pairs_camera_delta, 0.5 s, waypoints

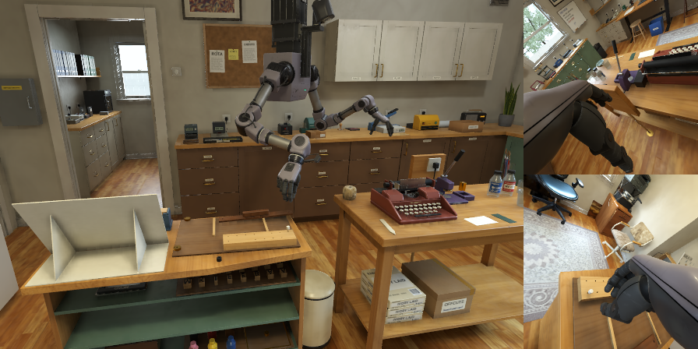R 117 91 1254, -3 95 31, -50 26 -83, 19, tips 15 30 124, 22 64 125, 5 64 126, -11 40 66, -27 38 59. L 752 -258 1981, 1 95 30, -87 -14 47, 96, tips 15 12 123, 26 -105 124, 5 -106 125, -16 -106 122, -40 -102 103. Base. Camera 1478, -1 -95 -30

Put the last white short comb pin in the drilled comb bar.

R: position x=-13 y=+74 z=-24 rotation rx=-0.8 ry=+0.5 rz=-1.3 grip=+1 thumb thumb_x=+0 thumb_y=+0 thumb_z=+0 index index_x=+0 index_y=+0 index_z=+0 middle middle_x=+0 middle_y=+0 middle_z=+0 ring ring_x=+0 ring_y=+0 ring_z=+0 little little_x=+0 little_y=+0 little_z=+0 | L: position x=+0 y=+0 z=+0 thumb thumb_x=+0 thumb_y=+0 thumb_z=+0 | base forward=+0 left=+0 turn_left=+0.0
